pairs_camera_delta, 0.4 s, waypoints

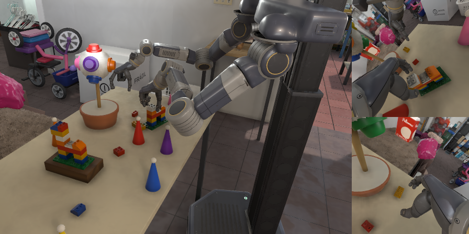R -276 -148 1390, -10 96 28, -97 -16 19, 72, tips 15 3 125, 23 90 125, 6 90 125, -10 40 66, -21 39 60. L -110 -49 1242, -7 87 49, 78 36 -52, 56, tips 15 -11 124, 24 -82 125, 7 -82 125, -10 -40 66, -21 -39 60. Base. Camera 1422, 5 -87 -49

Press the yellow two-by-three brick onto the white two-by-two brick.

R: position x=-47 y=+37 z=+0 rotation rx=-2.3 ry=-0.2 rz=+1.0 grip=+1 thumb thumb_x=+0 thumb_y=+0 thumb_z=+0 index index_x=+0 index_y=+1 index_z=+0 middle middle_x=+0 middle_y=+2 middle_z=+0 ring ring_x=+0 ring_y=+0 ring_z=+0 little little_x=+0 little_y=+0 little_z=+0 | L: position x=+0 y=+0 z=+1 rotation rx=-0.2 ry=+0.0 rz=-0.2 grip=+1 thumb thumb_x=+0 thumb_y=+1 thumb_z=+0 index index_x=+0 index_y=+1 index_z=+0 middle middle_x=+0 middle_y=+0 middle_z=+0 ring ring_x=+0 ring_y=+0 ring_z=+0 little little_x=+0 little_y=+0 little_z=+0 | base forward=+0 left=+0 turn_left=+0.0
